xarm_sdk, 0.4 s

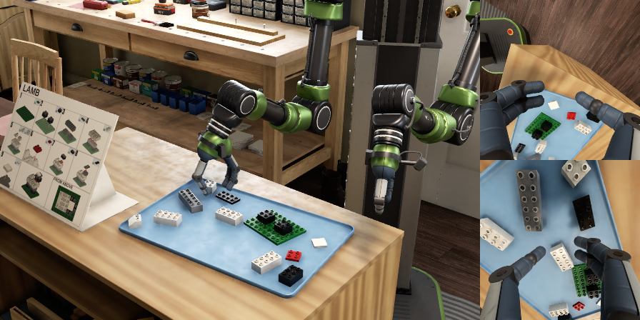R 435 -452 76, -2 2 -100, -67 74 3, 43, tips 0 -31 145, 12 30 147, -12 30 147. L 573 -50 134, 0 0 -100, 99 -12 0, 42, tips 0 30 130, 12 -29 131, -12 -29 131. Base. Camera 1806 -136 827, -89 -17 -43, -18 98 -1
right.set_servo_cartesian([434.7, -452.4, 75.9, 178.3, 0.2, -138.2])
right.set_gripper_position(293)
right.move_thumb(0.0, -30.8, 145.3)
right.move_index(11.5, 29.7, 146.8)
right.move_middle(-11.5, 29.9, 146.7)
left.set_servo_cartesian([573.0, -49.8, 133.9, 179.9, -0.1, 82.9])
left.set_gripper_position(282)
left.move_thumb(0.0, 29.9, 129.6)
left.move_index(11.5, -29.0, 130.6)
left.move_middle(-11.5, -29.0, 130.6)
base.move(0.0, 0.0, 0.0)

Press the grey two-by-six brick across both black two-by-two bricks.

right.set_servo_cartesian([412.4, -530.0, 57.3, 179.7, 0.2, -143.7])
right.set_gripper_position(294)
right.move_thumb(0.0, -30.6, 145.1)
right.move_index(11.5, 29.6, 146.9)
right.move_middle(-11.5, 29.8, 146.8)
left.set_servo_cartesian([573.1, -49.8, 133.6, 179.9, -0.1, 82.9])
left.move_thumb(0.0, 30.1, 129.6)
left.move_index(11.5, -28.6, 130.5)
left.move_middle(-11.5, -28.6, 130.5)
base.move(-0.1, 0.0, 0.0)
